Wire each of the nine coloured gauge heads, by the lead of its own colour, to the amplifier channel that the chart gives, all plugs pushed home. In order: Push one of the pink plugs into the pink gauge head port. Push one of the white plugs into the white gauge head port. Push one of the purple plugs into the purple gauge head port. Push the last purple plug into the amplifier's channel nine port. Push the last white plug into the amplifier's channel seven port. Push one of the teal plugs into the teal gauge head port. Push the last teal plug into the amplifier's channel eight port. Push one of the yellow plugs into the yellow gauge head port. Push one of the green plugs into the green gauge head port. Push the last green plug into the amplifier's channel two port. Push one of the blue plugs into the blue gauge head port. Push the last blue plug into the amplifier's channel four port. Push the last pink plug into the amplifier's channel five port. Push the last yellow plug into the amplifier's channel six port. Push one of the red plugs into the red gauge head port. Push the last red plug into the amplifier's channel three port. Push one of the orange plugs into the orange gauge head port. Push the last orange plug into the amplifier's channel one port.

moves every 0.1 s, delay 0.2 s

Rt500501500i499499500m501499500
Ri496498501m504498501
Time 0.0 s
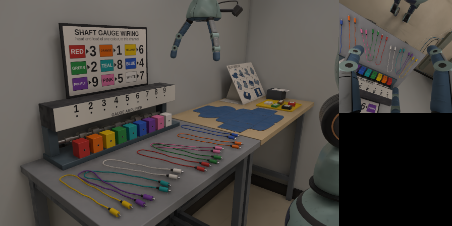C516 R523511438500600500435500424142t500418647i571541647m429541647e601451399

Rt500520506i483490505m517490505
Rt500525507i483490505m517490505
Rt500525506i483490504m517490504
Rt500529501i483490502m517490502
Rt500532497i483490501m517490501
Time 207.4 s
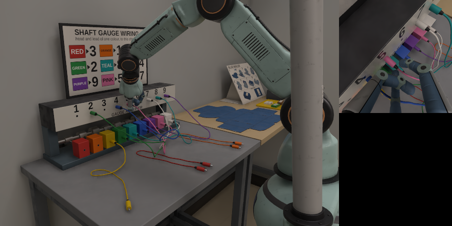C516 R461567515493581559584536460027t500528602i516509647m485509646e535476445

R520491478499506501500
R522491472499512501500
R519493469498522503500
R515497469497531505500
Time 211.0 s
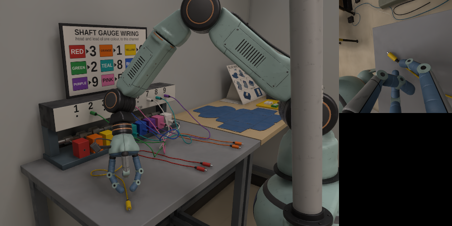C516 R471601411513587452478550584027t500529602i515509647m485509646e522483434

R501504496500501500500
R502508492
R502510491
R502510492
R501509495
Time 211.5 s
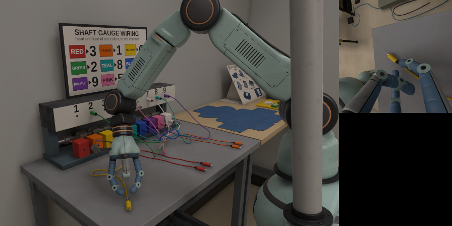C516 R471602410512587451479550584027t500529602i515509647m485509646e521484433

R501507497
R500507499
R500507500
R500505500
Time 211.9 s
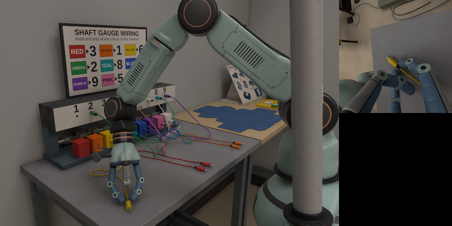C516 R472607407512587451479550584027t500529602i515509647m485509646e520486432

Ri500503501m501502501
R500503499i500506502m501505502
Ri500508503m501507503
Ri490500500m509500500
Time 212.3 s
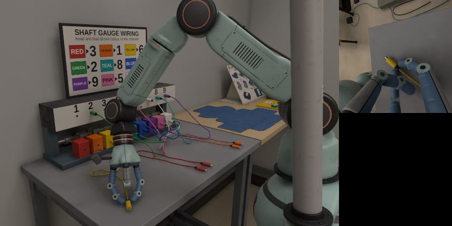C516 R472608408512587451479550584025t500529602i515506646m485506645e519486432

Ri484494491m516494491
Ri486495492m513494492
Ri491498494m509498494
Ri492501496m509501496
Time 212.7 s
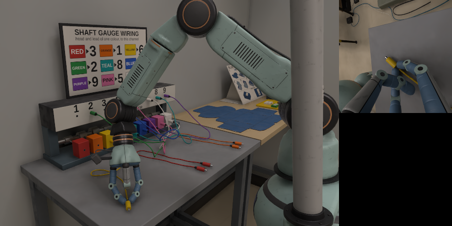C516 R472608407512587451479550584017t500529602i509505645m491505645e519486432

Rt500500499
Rt500499498
hold
hold
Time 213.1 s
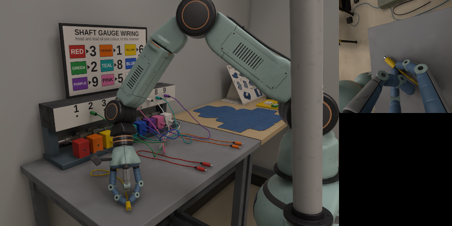C516 R472609407512587451479550584016t500528602i509504644m491504644e519487432

hold
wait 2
Rt500501502i485493490m514493490
hold
Rt500500499i486494491m514494491
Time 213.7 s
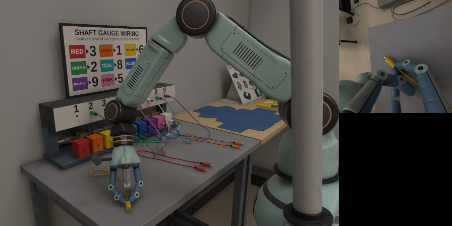C516 R472609407512587451479550584016t500527600i509504644m491504644e519487432

Ri487499493m514498493
hold
hold
hold
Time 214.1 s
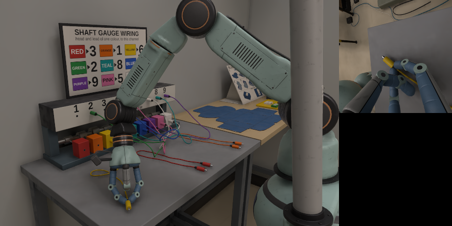C516 R472609407512587451479550584014t500528600i509500642m491500642e519487432

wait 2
R500491501
R499480503500499500500
R499469507500493500500
R499464511500485500500
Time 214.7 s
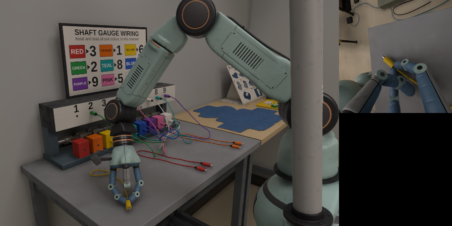C516 R472608407512587451479550584014t500528600i509500642m491500642e519486432

R499461517500477500500
R501461522500470499500
R502463526500467499500
R504467527500466499500
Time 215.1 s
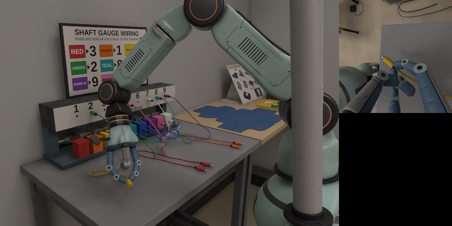C516 R471592412521587455462550578014t500528600i509500642m491500642e524481432

R505471529500465499500
R506476530500466499500
R507479531500466499500
R509480531500465500500
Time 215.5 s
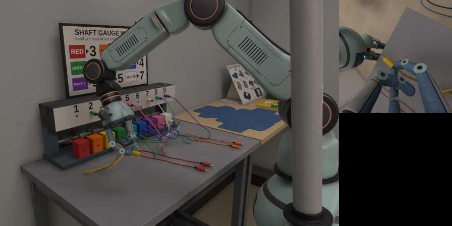C516 R473577425540587471429550550014t500528600i509500642m491500642e524481432

R509482531501464500500
R509485532501465499500
R510487532500465499500
R510488533500465499500
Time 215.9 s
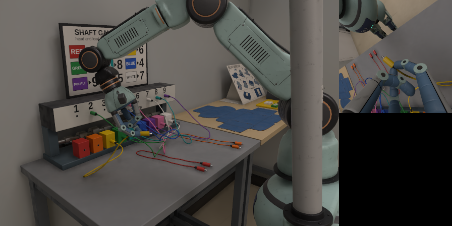C516 R477570437548587491414549514014t500528600i509500642m491500642e525479431

R511490533499465499500
R511491532497465499500
R510492533496464497500
R510493534496465496500
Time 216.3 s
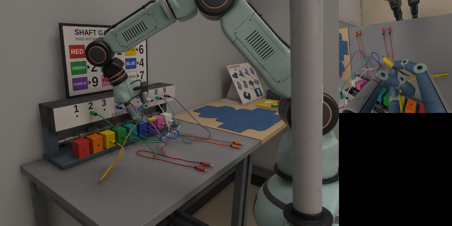C516 R481563454546587518421550465014t500528600i509500642m491500642e531474430

R509495534496466495500
R509496533496466493500
R509498534496465492500
R508499534497466491500
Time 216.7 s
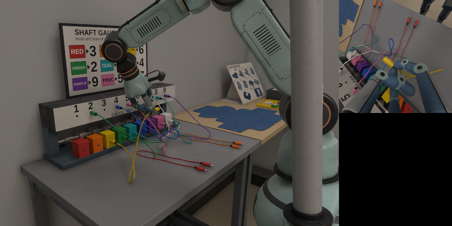C516 R485560467538586533447550431014t500528600i509500642m491500642e539468432

R507499534498467491500
R506500534499467491500
R505502535501467491500
R503503536502467491500
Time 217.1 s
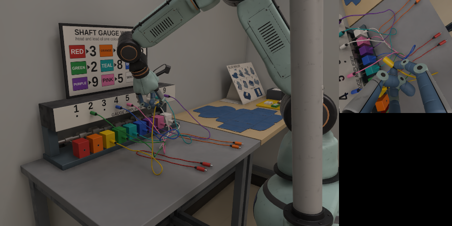C516 R488559484527584547501548412014t500528600i509500642m491500642e545465434

R500505537503466491500
R497507537503466492500
R492509537504467494500
R487510537504468495500
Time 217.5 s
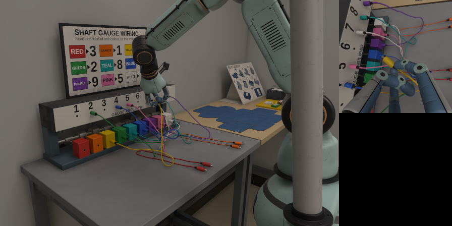C516 R489560498515581557543547423014t500528600i509500642m491500642e549463436

R481511534503476497500
R477510531502486499500
R478509524501494500500
R482506517
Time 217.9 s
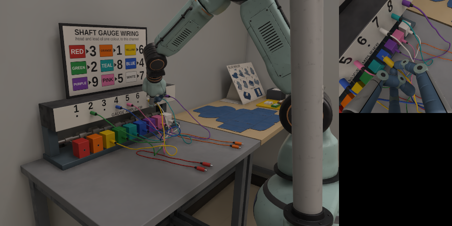C516 R483564516492577563579544457014t500528600i509500642m491500642e549465441

R490503508
hold
R500500500
hold
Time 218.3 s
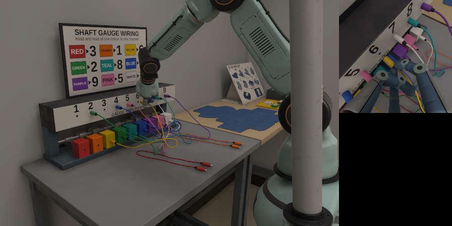C516 R475567524489577563582543462014t500528600i509500642m491500642e543470446

hold
R497501502499500499500
R495501504497500497500
R495501504
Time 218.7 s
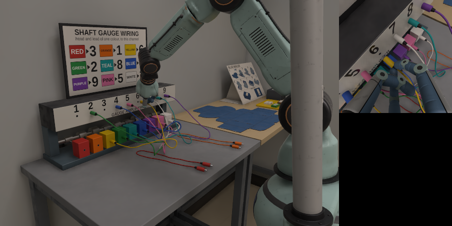C516 R475567524488577563581544462014t500528600i509500642m491500642e543470446

R496501503
R497500503
R497499503
R497499502
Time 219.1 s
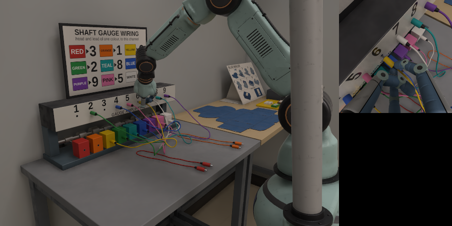C516 R473568525491578561583541461014t500528600i509500642m491500642e541472447

hold
R499500501500499500500
hold
hold
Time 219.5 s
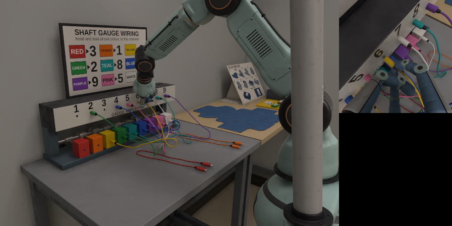C516 R472567526491578561582541461014t500528600i509501642m491501643e541472448

R497500502
R494500503
R493500505
R492499506
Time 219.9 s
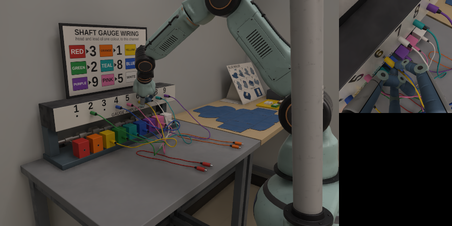C516 R472567526490579561583541461014t500528600i509501642m492501643e541473448

R492499506
R492500506
R494501505
R496501504t500500502
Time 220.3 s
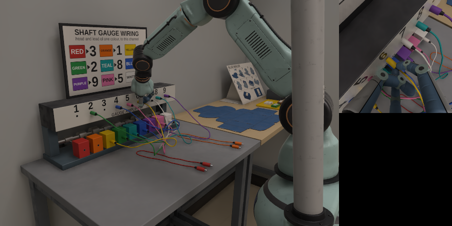C516 R470567527490579561583540461016t500528600i509505643m492505644e539474449

R500502501
R503503499t500501502
R503503499
Rt500500498i486497493m513496493
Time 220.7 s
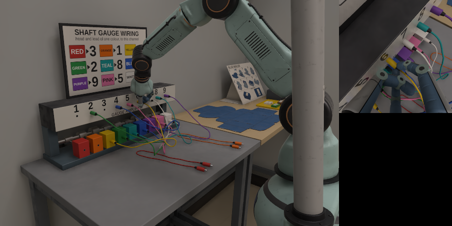C516 R470567527490579561583540461016t500528601i509505643m492505643e539474449

Rm513498493
hold
Ri503503499m495504500
Ri507504499m493504499
Rt500500501i507504499m493504499
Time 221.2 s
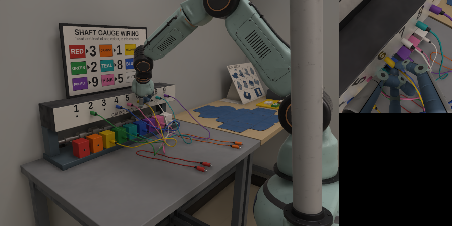C516 R471567527490578561583541461015t500528600i509502643m492502643e540473449

Ri507504499m492504500
Rt500500502i504503503m496504503
Ri499502503m500502503
Ri496500502m503500502
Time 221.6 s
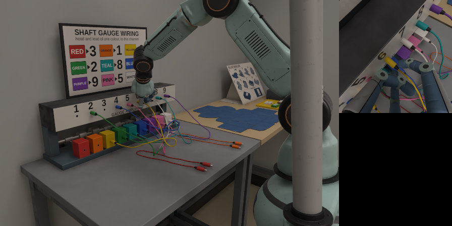C516 R471568527490578561583541461025t500528601i516506641m485506642e540474449

Rt500500498i497500502m502500502
Ri499500503
Ri500501502
hold
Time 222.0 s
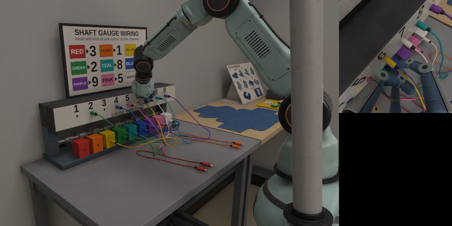C516 R471568527490578561583541461026t500528602i515508644m484508645e540474449

hold
R507496494t500500501
R514492487500501500500
R521490480499506501500t500500502
R525491475498512502500
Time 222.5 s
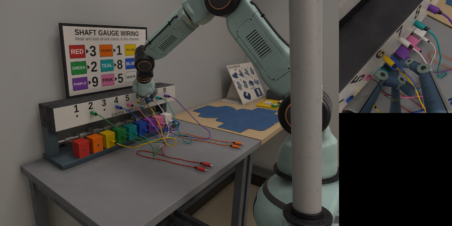C516 R473566525490578561583541461026t500528600i515509646m484509646e541472448

R526494473497522504500
R525498473496530506500
R522501473495533507500
R520503474495534509500
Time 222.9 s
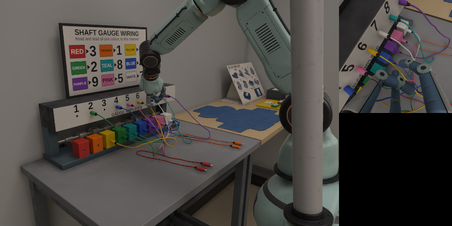C516 R482563516498580560572543446026t500528602i515509646m484509646e547466442

R519505474497535511500
R519506475498535511500
R517507476499534511500
R516509476501535511500
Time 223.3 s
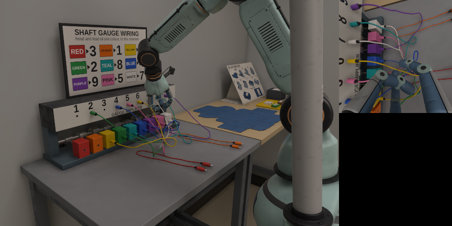C516 R493565503516584551525547415026t500528602i515509646m484509646e548465439

R516510477502534510500
R515511477503534509500
R515512476504534507500
R514513476504534505500
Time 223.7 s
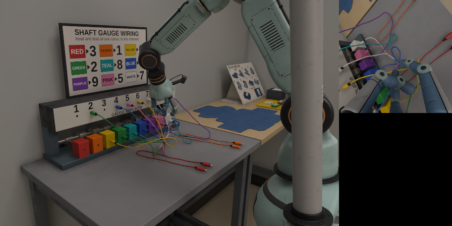C516 R501569493526587542472548417026t500528602i515509646m484509646e549464437

R514515476503535503500
R513516476502536502500
R513517477501536500500
R513518477500535499500
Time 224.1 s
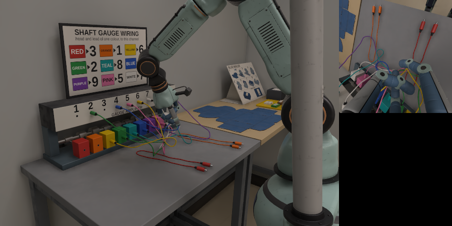C516 R507575482538587530432549446026t500528602i515509646m485509646e547465437

R513520477500535500500
R514522476499535500500
R514524476499535500500
R513526478499534500500
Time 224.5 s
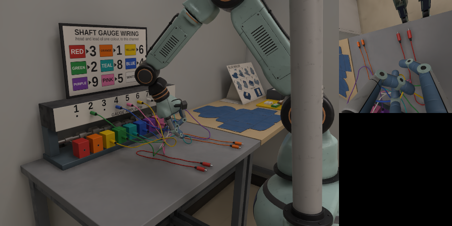C516 R513582472548587511415549482026t500528602i515509646m485509646e542469440

R511526482499530500500
R510526485499525500500
R507523489500516500500
R505519494500508500500
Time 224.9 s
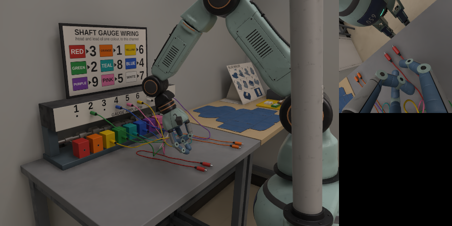C516 R519594461547587484418550529026t500528602i515509646m485509646e539472445

R503511497
R501504499
hold
hold
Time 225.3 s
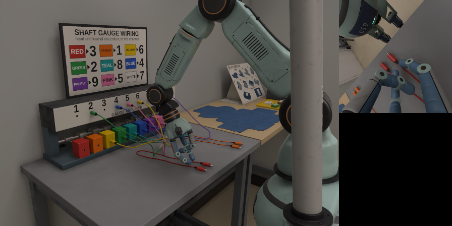C516 R521601459545587478422550538026t500528602i515509646m485509646e537476448

R504504501500504500500
R508508501500507500500
R509509499500505500500
R507509497
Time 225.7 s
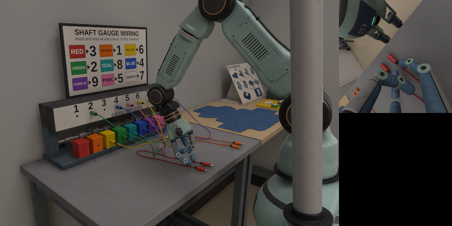C516 R522602459544587476424550541026t500528602i515509646m485509646e537476449

R505509497
R502508499
R501508500
R500507500
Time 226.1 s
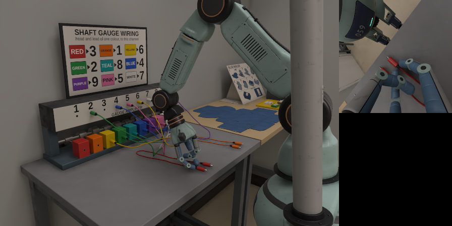C516 R525606458543587475425550543026t500528602i515509646m485509646e536477450

R500504500
R500503500i501503502m501502502
Ri501505503m501505503
Ri501507503m501507503
Ri491500500m510500500
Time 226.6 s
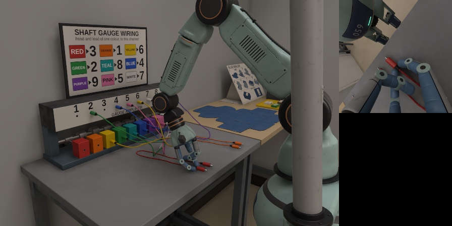C516 R524608458543587475425550543024t500528602i515506646m486506646e535478451

Ri484494491m516494491
Ri486495492m513495492
Ri490498494m509498494
Ri492501496m509501496
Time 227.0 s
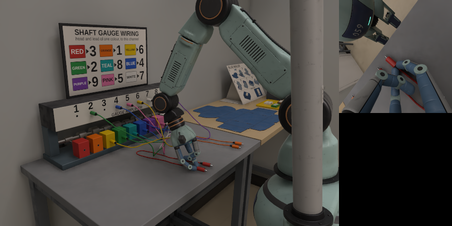C516 R524608458543587475425550543016t500528602i510505646m491504646e535479451

Rt500500499i492501497
Rt500500498
hold
hold
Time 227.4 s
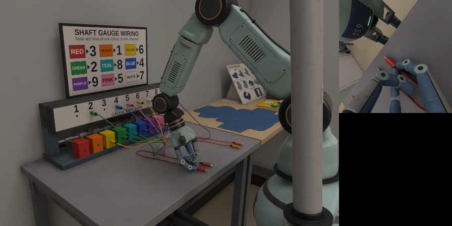C516 R525608458543587475425550543016t500528602i510504644m492503644e535479451

hold
hold
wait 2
Rt500500502i485493490m515493490
Rt500500499
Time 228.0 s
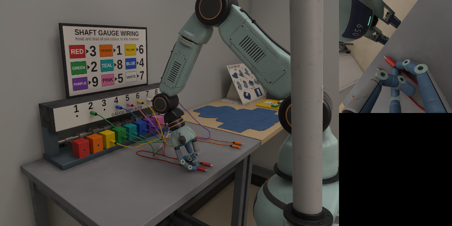C516 R525608458543587475425550543016t500528600i510504644m492504644e535479451

Ri486494491m514494491
Ri486498493m513498493
Ri487500493
Rt500500501
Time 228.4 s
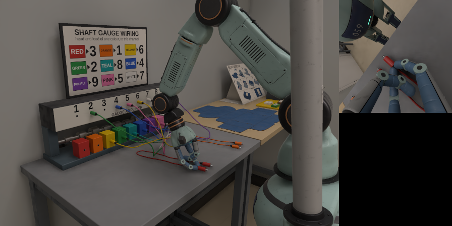C516 R525608458543587475425550543014t500528600i509500643m492499643e535479451

Rm513499493
hold
hold
R499491501
R497480502
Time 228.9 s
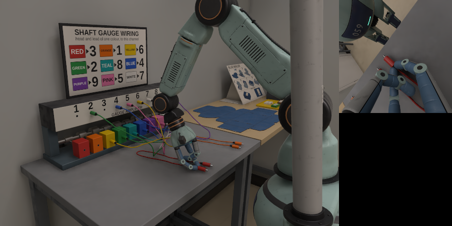C516 R525608458543587475425550543014t500528600i509500643m492499643e535479451

R493467504500496500500
R489458505500491500500
R484450505500484500500
R481445505500478500500
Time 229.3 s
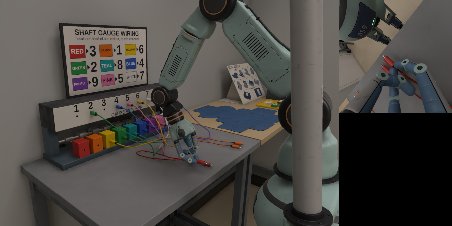C516 R523600459544587476424550541014t500528600i509500643m492499643e538475449

R477445504500473499500
R475450503500471499500
R472453502500470499500
R471457500500469499500
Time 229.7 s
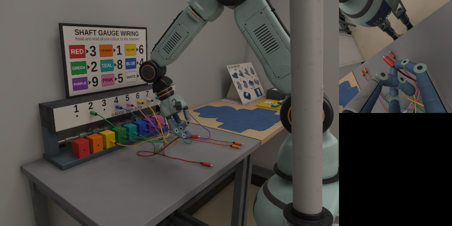C516 R515578461548587491414549517014t500528600i509500643m492499643e545467440

R469461498500467499500
R467466496500466499500
R465473494500466499500
R464479492500465500500
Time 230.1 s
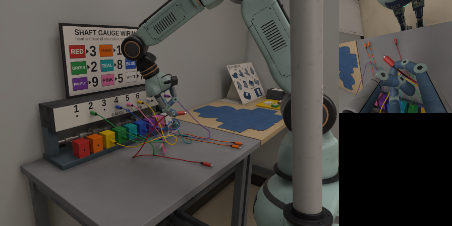C516 R503559462547587514416549476014t500528600i509500643m492499643e547464433

R465487490499466499500
R464494489498465497500
R464503488497465495500
R466510488496467494500
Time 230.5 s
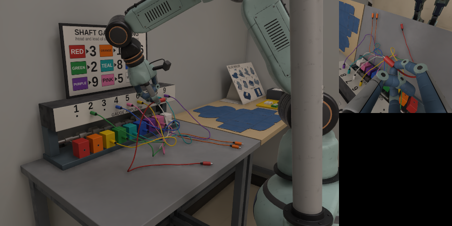C516 R487549459536587535439550438014t500528600i509500643m492499643e545463427

R467516488496467492500
R469521489497467490500
R470526491499468489500
R472530492500468489500
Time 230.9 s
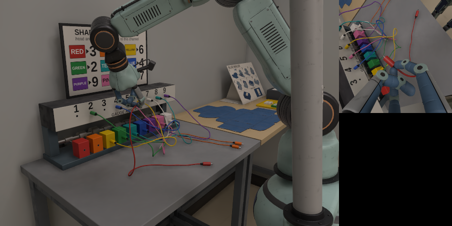C516 R473552455525586545477550416014t500528600i509501643m492499643e538467424

R473534495501468489500
R473538497502468490500
R474540500503470491500
R473543503504470492500
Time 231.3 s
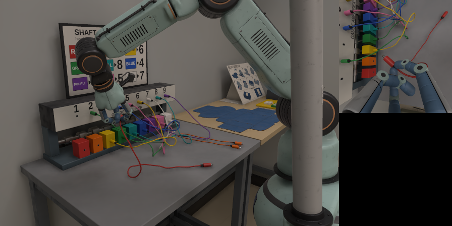C516 R460563451515583553528548417014t500528600i509501643m492499643e528475421

R472545507505470494500
R472545512505472495500
R472539516503481497500
R474531519501490500500
